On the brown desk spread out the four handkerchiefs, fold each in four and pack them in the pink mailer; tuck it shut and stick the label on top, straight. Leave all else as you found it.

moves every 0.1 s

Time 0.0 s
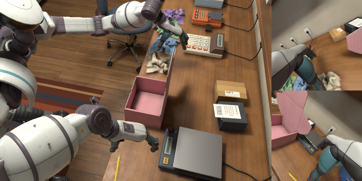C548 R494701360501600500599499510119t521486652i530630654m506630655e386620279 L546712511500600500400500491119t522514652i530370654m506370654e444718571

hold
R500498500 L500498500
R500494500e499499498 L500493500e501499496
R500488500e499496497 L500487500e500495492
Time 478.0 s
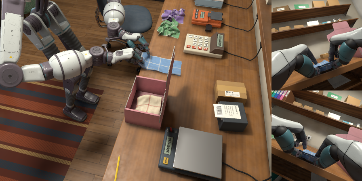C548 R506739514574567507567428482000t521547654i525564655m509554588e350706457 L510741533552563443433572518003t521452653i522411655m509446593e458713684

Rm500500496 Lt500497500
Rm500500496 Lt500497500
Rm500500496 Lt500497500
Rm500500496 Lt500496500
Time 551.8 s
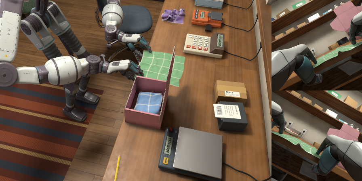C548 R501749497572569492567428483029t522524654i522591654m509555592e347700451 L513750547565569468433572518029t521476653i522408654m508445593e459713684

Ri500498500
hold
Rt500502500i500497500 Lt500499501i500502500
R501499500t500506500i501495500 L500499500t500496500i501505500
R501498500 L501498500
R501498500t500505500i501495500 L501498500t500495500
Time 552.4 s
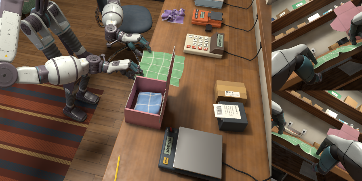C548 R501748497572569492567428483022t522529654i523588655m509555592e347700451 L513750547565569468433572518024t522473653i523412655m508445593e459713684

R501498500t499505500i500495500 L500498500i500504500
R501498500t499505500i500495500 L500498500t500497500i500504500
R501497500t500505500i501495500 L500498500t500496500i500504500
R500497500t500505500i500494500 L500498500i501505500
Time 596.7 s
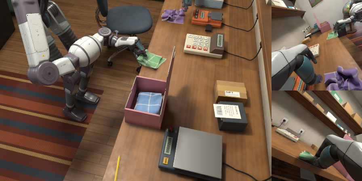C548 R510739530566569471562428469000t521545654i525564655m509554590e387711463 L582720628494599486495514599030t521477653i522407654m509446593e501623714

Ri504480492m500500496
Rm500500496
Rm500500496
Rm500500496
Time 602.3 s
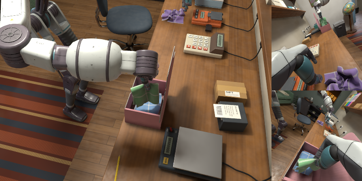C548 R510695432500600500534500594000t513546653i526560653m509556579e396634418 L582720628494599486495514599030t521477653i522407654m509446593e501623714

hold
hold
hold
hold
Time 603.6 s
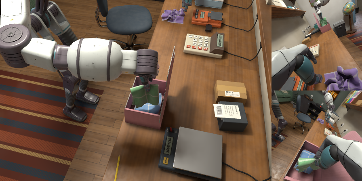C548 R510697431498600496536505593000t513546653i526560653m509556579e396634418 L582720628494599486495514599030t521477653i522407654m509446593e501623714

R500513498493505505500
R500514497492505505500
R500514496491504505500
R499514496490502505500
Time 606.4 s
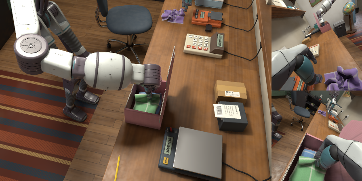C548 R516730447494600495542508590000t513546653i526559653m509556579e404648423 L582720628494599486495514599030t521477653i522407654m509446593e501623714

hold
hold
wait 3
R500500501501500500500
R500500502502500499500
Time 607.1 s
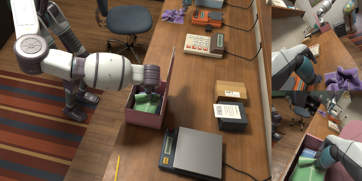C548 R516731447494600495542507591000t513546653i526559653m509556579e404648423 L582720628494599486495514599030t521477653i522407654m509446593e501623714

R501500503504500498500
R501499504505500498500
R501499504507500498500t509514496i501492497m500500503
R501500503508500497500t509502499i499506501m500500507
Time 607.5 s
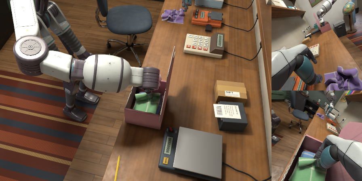C548 R516730449497600502542499591000t513546653i526559653m509555580e403650424 L582720628494599486495514599030t521477653i522407654m509446593e501623714

R501500502508500496500t508495500i497517502m500499512e496505501
R501499501508500496500t509506501i499508502m500499510
R502498500508500496500t505503501i499506500m500500506
R501500501507501497500t501499500i499504499
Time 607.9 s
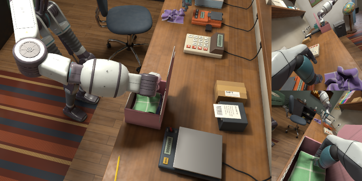C548 R517730450502599514541486590000t522547654i525569656m509554592e401653424 L582720628494599486495514599030t521477653i522407654m509446593e501623713

R501496500t500492499i499508499m500500501
R500495500502500499500t499489500i499510500
R500494500t500489500i499510500
R499494500t500493500
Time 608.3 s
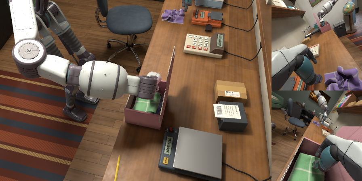C548 R517728450505598518542482589010t521536653i523580655m509554593e400654424 L582720628494599486495514599030t521477653i522407654m509446593e501623713

R500492500
R500492500
R500492500501500500500
R500492500
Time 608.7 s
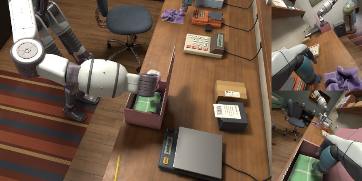C548 R517725450505598518541481589015t522533653i523583655m509554593e400653424 L582720628494599486495514599030t521477653i522407654m509446593e501623713

R500495500
R501496500
hold
hold
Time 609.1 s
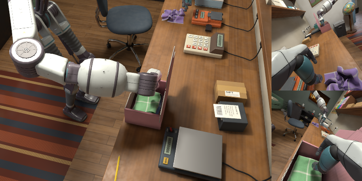C548 R517723450505598519541481589015t522533653i523583655m509554593e399652423 L582720628494599486495514599030t521477653i522407654m509446593e501623713

hold
R499493499499501500500t500498500i500502500
R497485499499502500500t500494500i499505500e493489494
R495471499497504500500t500493500i499507500e487481490
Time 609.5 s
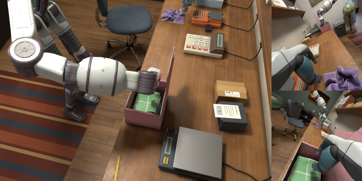C548 R517720450505598518543482589018t521531653i523585655m509554593e398650422 L582720628494599486495514599030t521477653i522407654m509446593e501623713

R493462499496507501500t500499500i500501500e482477489
R492461503496510501500t500498500i500502500e477478490
R491470508498512500500t500496500i499503500e475482491
R493480518500514499500i499504500
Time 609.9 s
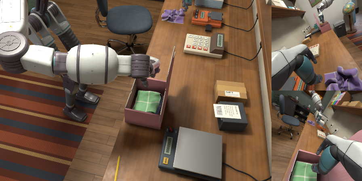C548 R514705451506599512554487583025t521527653i522590655m509554593e389641418 L582720628494599486495514599030t521477653i522407654m509446593e501623713

R495485528501516498500
R498487539501517498500
R499490547501517498500
R501493551501516497500e495491498
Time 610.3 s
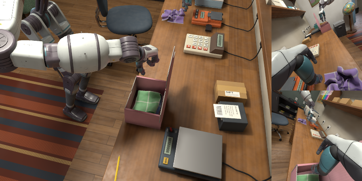C548 R513700466510599510573485567029t521524653i522592655m509554593e381638416 L582720628494599486495514599030t521477653i522407654m509446593e501623714

R501496552501516497500t500499500i500501500
R502498550501514498500
R502501549501512499500
R503502550501511498500
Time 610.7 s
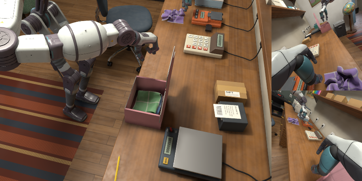C548 R514699487515599508585483551030t521523653i522593655m509554593e384637417 L582720628494599486495514599030t521477653i522407654m509446593e501623713

R503505552501511499500
R504506553501510499500e527523510
R505507554500510499500e532527513
R505509555500510499500e535532517
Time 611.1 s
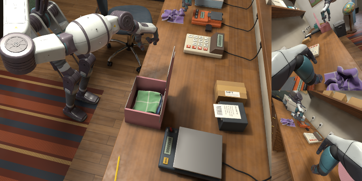C548 R516701509517598507591481537030t521523653i522593655m509554593e395646421 L582720628494599486495514599030t521477653i522407654m509446593e501623713

R505510556500510499500e538536522
R507509556500510498500e541537527
R507510556500510498500e543537532
R507511555500510499500e543537536
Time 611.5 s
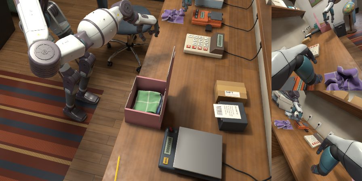C548 R519705533520598505595480523030t521523653i522593655m509554593e413661431 L582720628494599486495514599030t521477653i522407654m509446593e501623714

R507511555500510499500e543536541
R508512554499509499500e542532543
R508513552499507500500e540528544
R508513551499505500500e536525545
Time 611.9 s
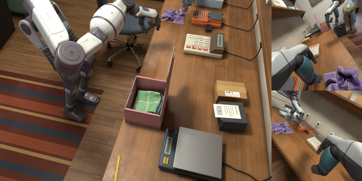C548 R522710555521598503597479511030t521523653i522593655m509554593e430674448 L582720628494599486495514599030t521477653i522407654m509446593e501623714

R508513552499504500500e533524546
R509514552499504500500e531522547
R509516551500504500500e528520548
R509516551500504499500e525518548
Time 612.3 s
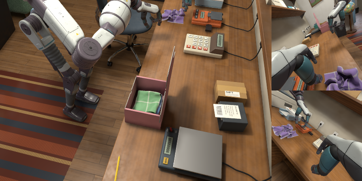C548 R527716576520598501598480504030t521523653i522593655m509554593e444684468 L582720628494599486495514599030t521477653i522407654m509446593e501623714

R509516551500504499500e522517550
R509517550500504499500e519516551
R509517549500503499500e517514550
R508517545499503500500e514512546
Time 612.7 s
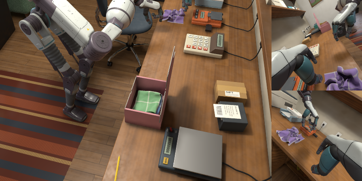C548 R531723598521598500598479499030t521523653i522593655m509554593e453690489 L582720628494599486495514599030t521477653i522407654m509446593e501623714

R508514538500503500500e511509541
R506510527e506505528
R503507516500501499500
R502503506
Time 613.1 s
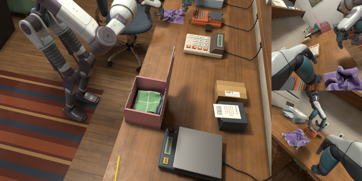C548 R534728610521598499598479496030t521523653i522593655m509554593e456693503 L582720628494599486495514599030t521477653i522407654m509446593e501623714

R500501502
hold
hold
L500501501502500500500
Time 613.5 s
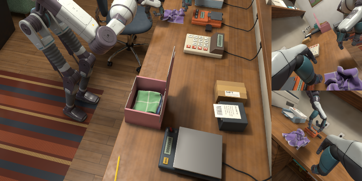C548 R534728610521598499598479496030t521523653i522593655m509554593e456693503 L582720628494599486495514599030t521477653i522407654m509446593e501623714

L500501501504501500500
L500503501507502500500
L499506502510503500500
L499509502513504499500
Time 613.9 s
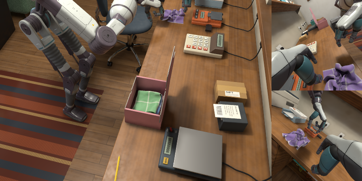C548 R534728610521598499598479496030t521523653i522593655m509554593e456693503 L582722630494600498498502600030t521477653i522407654m509446593e502622712

L499510502515505499500
L499511501516505500500
L498513500516505500500
L499514499516505499500e517492481
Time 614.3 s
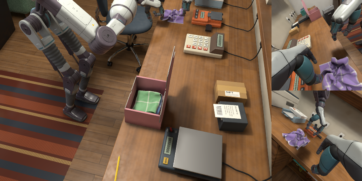C548 R534728610521598499598479496030t521523653i522593655m509554593e456693503 L581727631496598521505480598030t521477653i522407654m509446593e507620707

L499516498516505499500
L500516497515504498500
L499518498515503498500
L499518498513503498500
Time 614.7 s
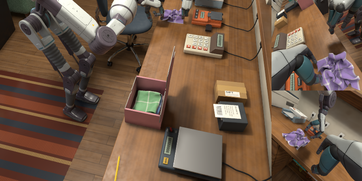C548 R534728610521598499598479496030t521523653i522593655m509554593e456693503 L581734631500591542510459591030t521477653i522407654m509446593e514618698

L499517498509502498500
L499513499505501499500
L499509500
L500504500
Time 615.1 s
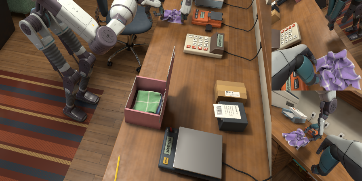C548 R534728610521598499598479496030t521523653i522593655m509554593e456693503 L581739631502588547510453587030t521477653i522407654m509446593e517619693

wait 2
L500500500
hold
L500501500
L500502500
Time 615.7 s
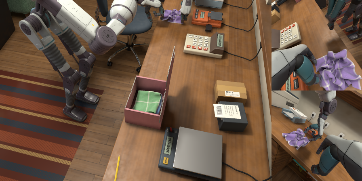C548 R534728610521598499598479496030t521523653i522593655m509554593e456693503 L581739631502588547510453588030t521477653i522407654m509446593e517619693

L500503500
L500503500
L500503499e501498498
L500500500
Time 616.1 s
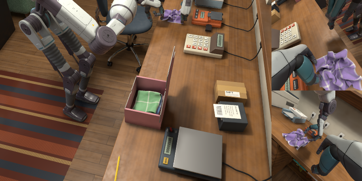C548 R534728610521598499598479496030t521523653i522593655m509554593e456693503 L581740631502588547510453588030t521477653i522408654m509446593e517619693

hold
hold
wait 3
L500501499
L500501498i499500501
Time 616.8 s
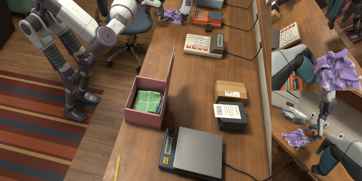C548 R534728610521598499598479496030t521523653i522593655m509554593e456693503 L581740631502588547510453588030t521477653i522407654m509446593e517619693

L499502495499500500500i499499501
L499502493498500500500
L499502491498500500500
L498502490497500500500i499496500
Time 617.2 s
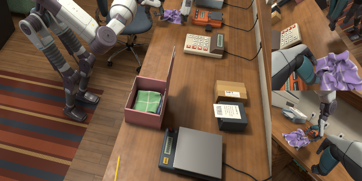C548 R534728610521598499598479496030t521523653i522593655m509554593e456693503 L581740629502589545510455589029t521477653i522410655m509446593e518620692

L498502490496500500500i499495500
L498502491495500500500i499495500
L498502491493500501500i499494500
L498503492492501501500
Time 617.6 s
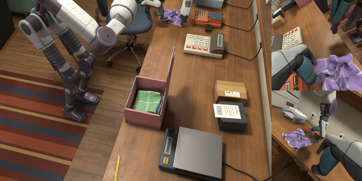C548 R534728610521598499598479496030t521523653i522593655m509554593e456693503 L580741624501592538511462592030t521477653i522408655m509446593e517621693

L498503493492500501500
L498504494493500501500
L499503496495500500500
L499503498497500500500
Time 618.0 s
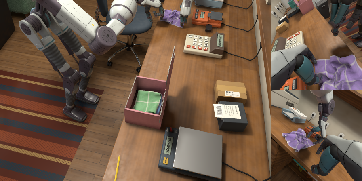C548 R534728610521598499598479496030t521523653i522593655m509554593e456693503 L579741621500596529512471595030t521477653i522407654m509446593e516624695

Li499495501
L500502500
hold
L500503500500500500500
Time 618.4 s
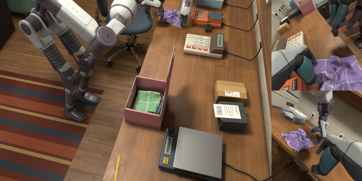C548 R534728610521598499598479496030t521523653i522593655m509554593e456693503 L579741621500596528511472595030t521477653i521407655m509446593e515624695

hold
hold
L500503501500500500500
L500504501498500500500
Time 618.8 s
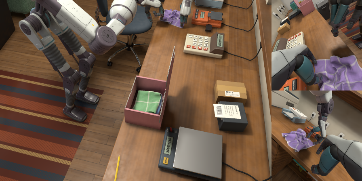C548 R534728610521598499598479496030t521523653i522593655m509554593e456693503 L579741621500596527511474596030t521477653i521407655m509446593e515624696

L500504502496500501500i499496500
L500505502494500501500
L500506503493500501500
L501506504492500501500
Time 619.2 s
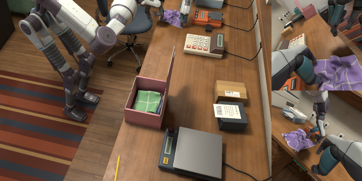C548 R534728610521598499598479496030t521523653i522593655m509554593e456693503 L579742621499598517512483598030t521477653i522407655m509446593e513627698

L501506504491500501500
L500506503491500501500
L500505503492500501500
L500505503493500501500
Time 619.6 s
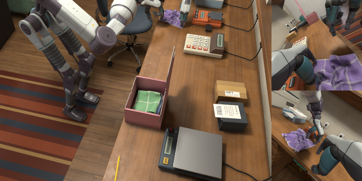C548 R534728610521598499598479496030t521523653i522593655m509554593e456693503 L579743621497600504512496599031t521477653i521405655m509446593e511631701

L500504502495500500500
L501503502497500500500
hold
Li500500499
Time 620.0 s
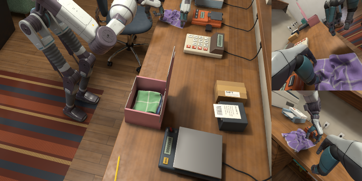C548 R534728610521598499598479496030t521523653i522593655m509554593e456693503 L579744622496600500512500599032t521477653i521404655m509446593e509633702

Lt500499500
Lt501495500i501506500m500500499
Lt501489499i502511500m500501496
Lt501485497i502515498
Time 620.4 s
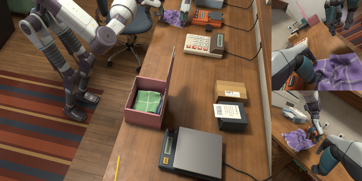C548 R534728610521598499598479496030t521523653i522593655m509554593e456693503 L579744621496600500512500599020t522470653i523412654m509446590e510632702

Lt500489498m500500496
L500503500t500496500i500505500m500500496
Lt500501501i500499501m500500496
L499503500t499503501i499497501m500500496
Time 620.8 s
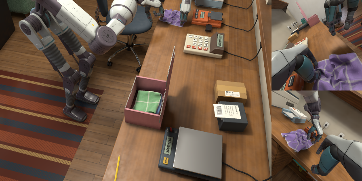C548 R534728610521598499598479496030t521523653i522593655m509554593e456693503 L579744621497600500512500599010t522463652i523420653m509446585e510633702

Lt499502501
L500504501i499497501m500499499
Lt500502501i499497501m500499501
Lm500499503
Lm500500504
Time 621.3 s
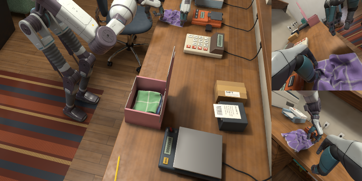C548 R534728610521598499598479496030t521523653i522593655m509554593e456693503 L579744621496600500512500599011t522463652i523419654m509445585e510633702

Lm500500504
Lt500503501m500500503
Lm500500502
Lm500500502
Lt500498500i500502500m500500501
L500504501t500493498i501507499m500500498
